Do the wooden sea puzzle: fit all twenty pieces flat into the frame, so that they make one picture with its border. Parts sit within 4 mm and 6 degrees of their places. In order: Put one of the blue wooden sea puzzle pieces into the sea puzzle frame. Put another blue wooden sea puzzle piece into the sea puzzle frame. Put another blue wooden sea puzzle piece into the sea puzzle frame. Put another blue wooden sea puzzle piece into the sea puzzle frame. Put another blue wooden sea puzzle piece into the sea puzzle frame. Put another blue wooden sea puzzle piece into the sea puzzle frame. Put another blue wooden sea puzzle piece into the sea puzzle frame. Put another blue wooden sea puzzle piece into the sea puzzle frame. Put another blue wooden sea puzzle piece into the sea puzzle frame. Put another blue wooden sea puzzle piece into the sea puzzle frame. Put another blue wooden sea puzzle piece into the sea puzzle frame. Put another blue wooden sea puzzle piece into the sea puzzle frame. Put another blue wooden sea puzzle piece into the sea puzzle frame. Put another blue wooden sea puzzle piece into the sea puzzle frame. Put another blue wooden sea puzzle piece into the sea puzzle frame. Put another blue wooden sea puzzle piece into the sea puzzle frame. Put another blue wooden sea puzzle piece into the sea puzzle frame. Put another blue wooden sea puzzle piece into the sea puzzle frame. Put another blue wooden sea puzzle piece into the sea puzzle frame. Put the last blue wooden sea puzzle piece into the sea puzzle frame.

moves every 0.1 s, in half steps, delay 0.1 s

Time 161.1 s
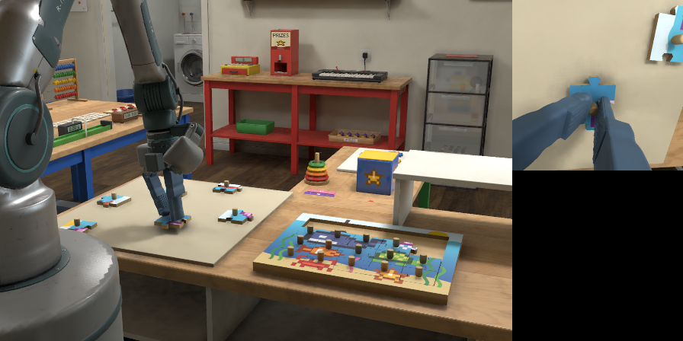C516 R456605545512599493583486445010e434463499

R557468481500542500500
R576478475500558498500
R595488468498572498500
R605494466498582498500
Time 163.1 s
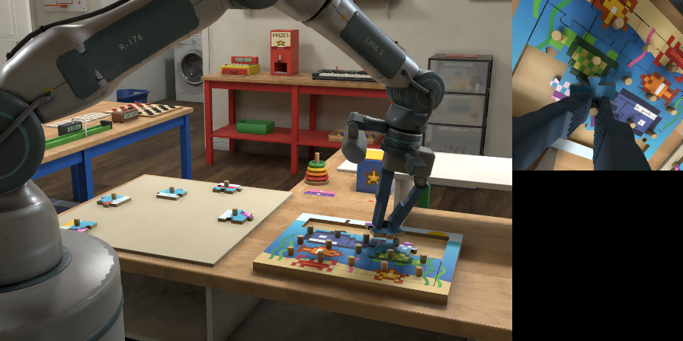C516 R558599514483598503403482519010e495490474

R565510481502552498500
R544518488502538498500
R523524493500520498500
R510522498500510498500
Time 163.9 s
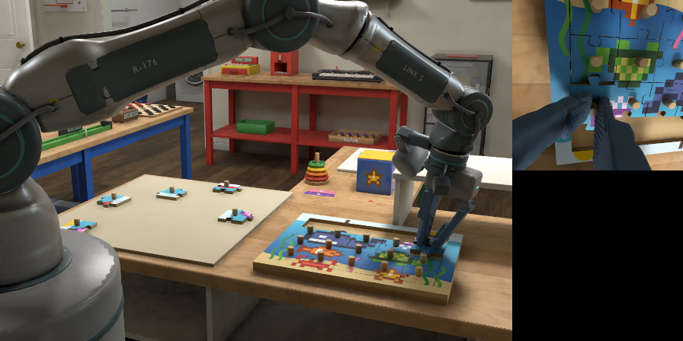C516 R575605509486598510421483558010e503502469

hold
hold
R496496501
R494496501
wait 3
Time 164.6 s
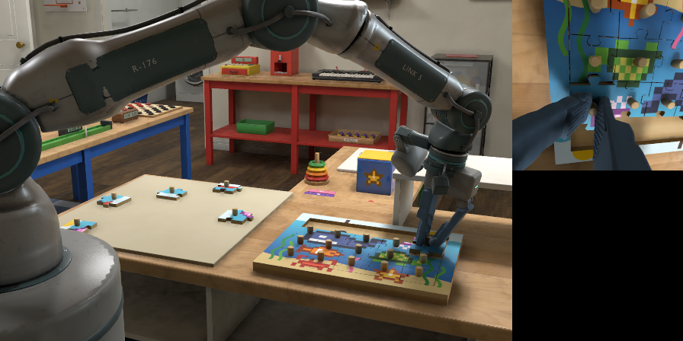C516 R574605510486599510421483558010e503502469

R496498499500496498500
R495498497
R495500497500496498500
R498500498
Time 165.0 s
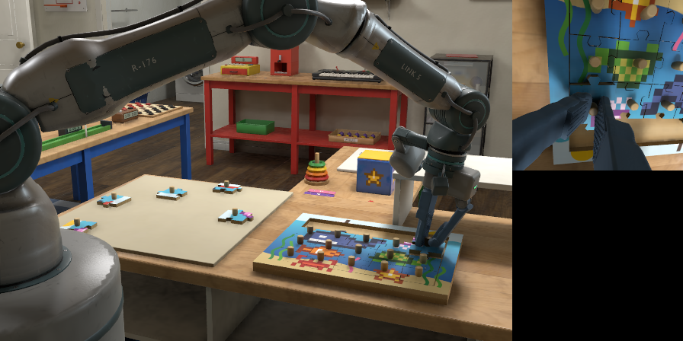C516 R574605510487599510419483557010e503501469

R498502498
R498502500
hold
hold
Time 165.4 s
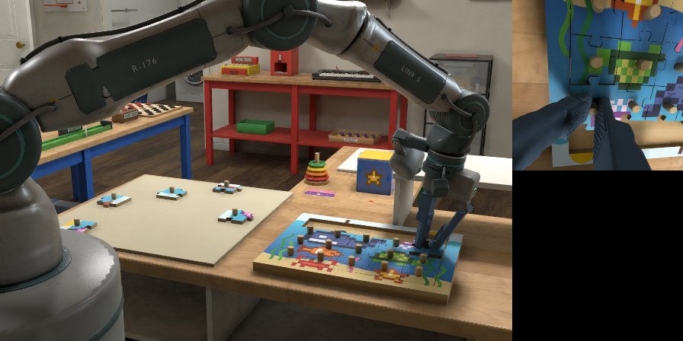C516 R574606510487599510419484556010e503502469

hold
R496502499
R494506499
R494506499
R496500499500500500510
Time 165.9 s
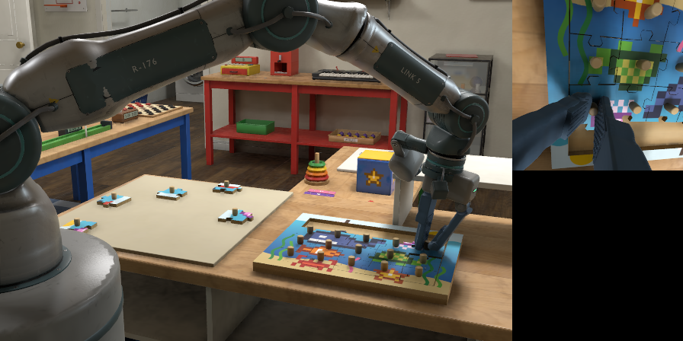C516 R574607510487599510419484556010e503502470

R498498498
hold
hold
R498494498
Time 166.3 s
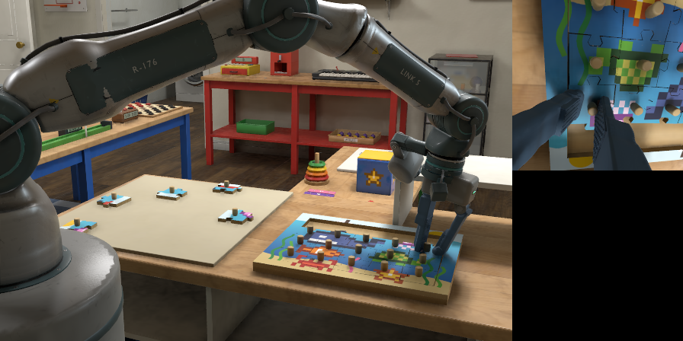C516 R574608510487599510419484556020e503502470

R496478501
R492460502
R479456509500504500500
R461466517500510500500
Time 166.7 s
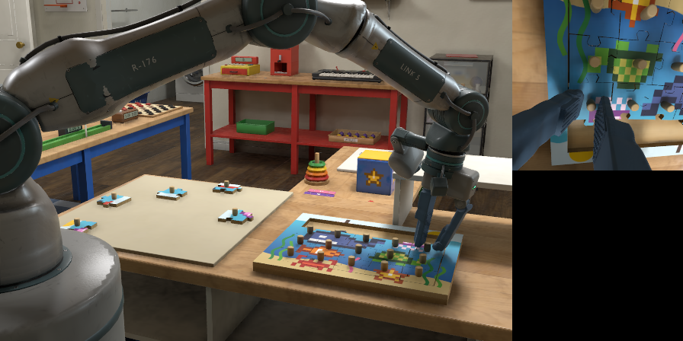C516 R573604510487599510419484556020e502500469

R431480532500516500500
R407486543500522500500
R387492552500528500500
R377494556500530500500
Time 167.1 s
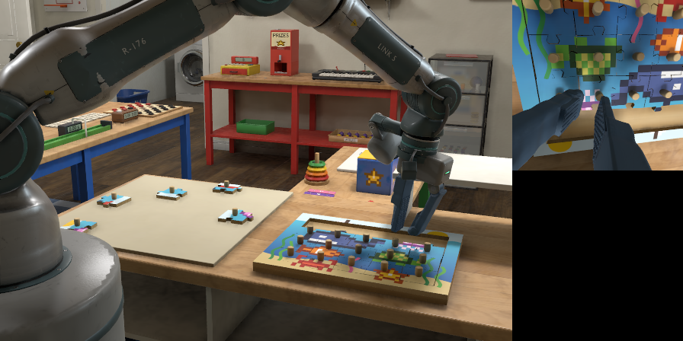C516 R561600516488599511425484564020e495488472

R372496559500530500500
R372496559500530500500
R371496558498532500500
R372496559500532500500
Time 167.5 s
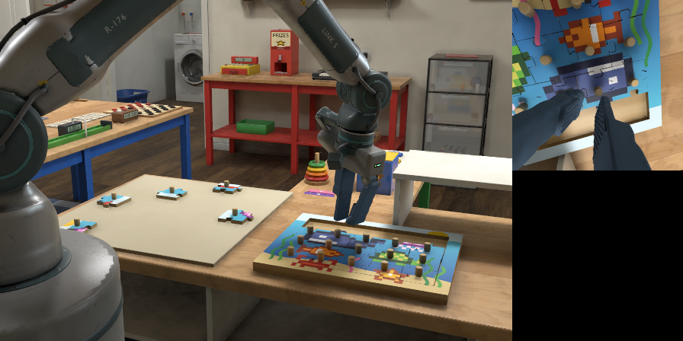C516 R536600528491599513441484579020e482475478

R372496559500530500500
R372496559500530502500
R372496559500532502500
R372496559500532502500
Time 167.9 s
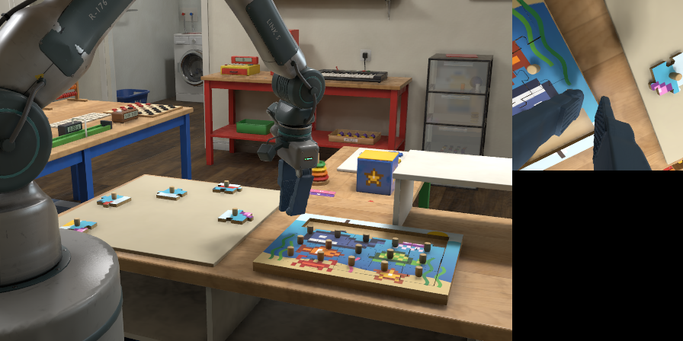C516 R510600541494599514460485591020e467468485

R372496559500530500500
R372498559500530500500
R372498559500532502500
R374496559502532502500
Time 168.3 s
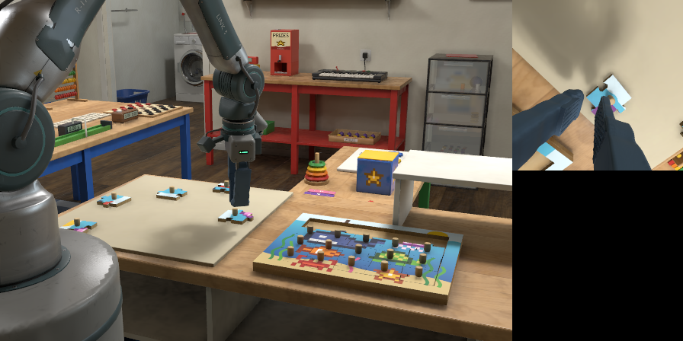C516 R484600554498599514482486597020e453464492

R373496557502532502500
R374498559500530502500
R374498559500530502500
R374498559500532502500
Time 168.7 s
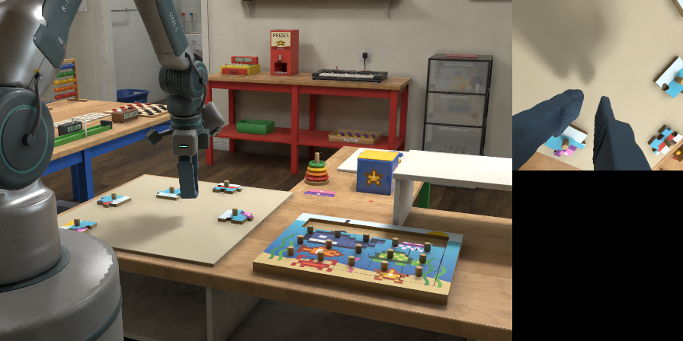C516 R462599565500599515502485599020e438463498

R373498557500532502500
R377498556500532502500
R387500552502528502500
R401500545502524502500
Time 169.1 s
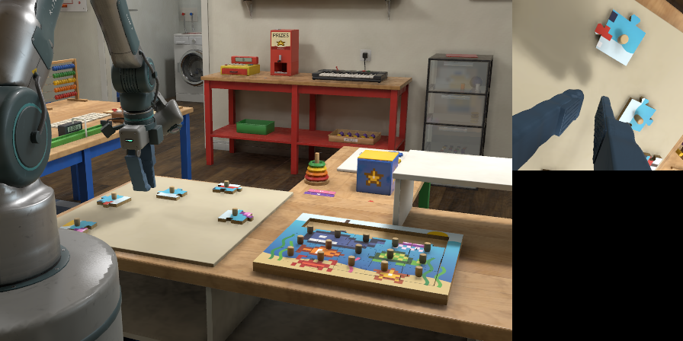C516 R436599577503599514523486596020e424467505

R425504533502518502500
R450510524500514502500
R472512512500508502500
R489512505
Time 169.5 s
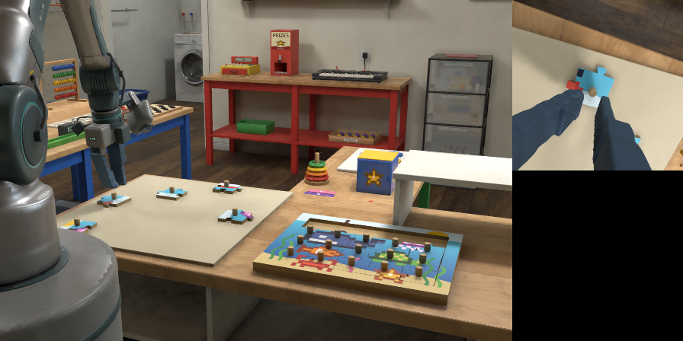C516 R416601587505599513539486591020e414471510

R498506498
hold
hold
hold
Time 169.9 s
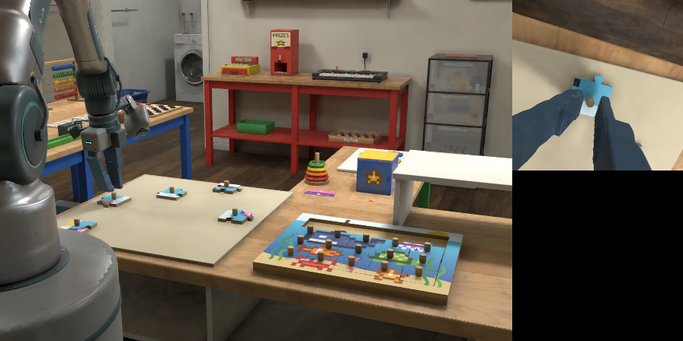C516 R415603588505599513541486590020e414473511

hold
hold
R503496497
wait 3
R502512498
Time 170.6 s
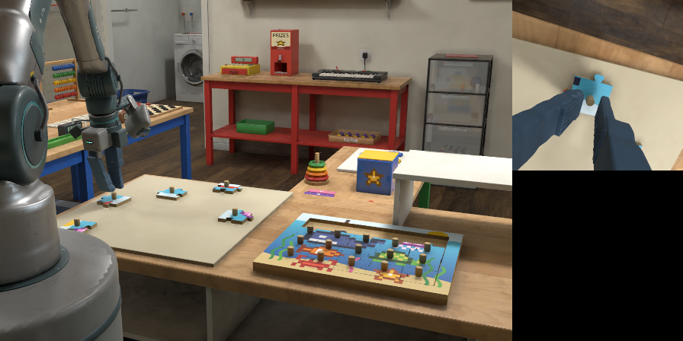C516 R415603588505599513541486590020e414472511

R502524498500502498500
R501528496
R499518496
R501510494
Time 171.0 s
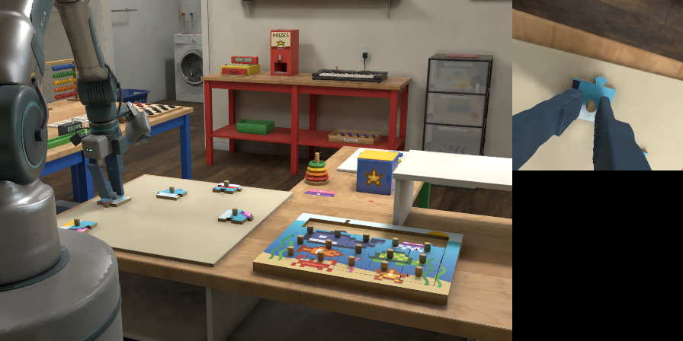C516 R415608588506599513541486590020e414475513

R501504496502500500480
hold
hold
hold
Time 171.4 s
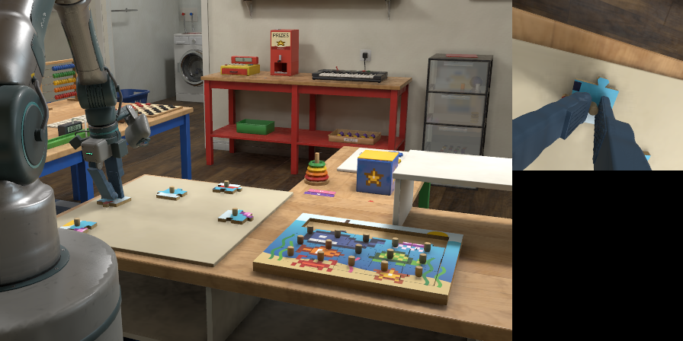C516 R415609587506599514541485590010e413475514

hold
R502496500
R502490500
R502478498
R505464495500498502500
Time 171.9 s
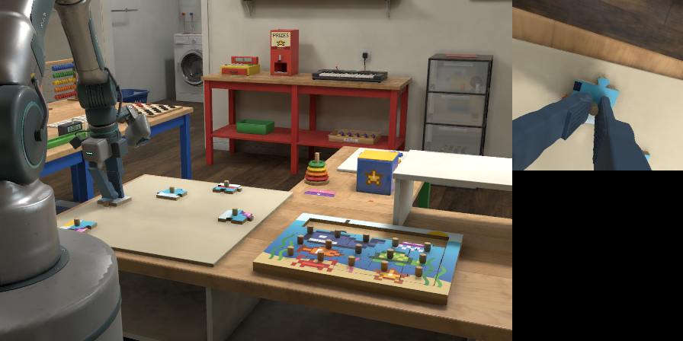C516 R415609587506599514541485590009e414475514

R518458490500492500500
R536458486500486500500
R558468477500476500500
R579478470500468500500
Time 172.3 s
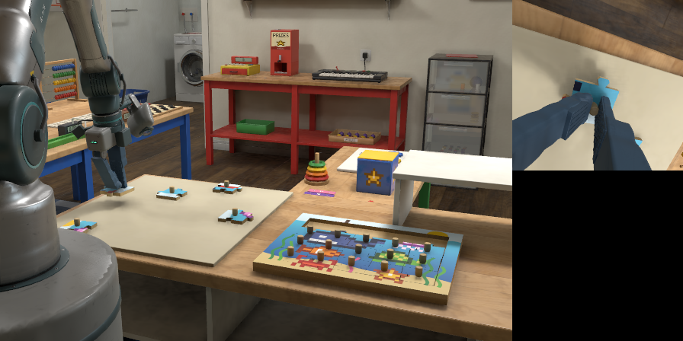C516 R419601586505599514536485592009e416470509

R599488459500460500500
R613494456500454500500
R619496453500452500500
R619498453500452498500
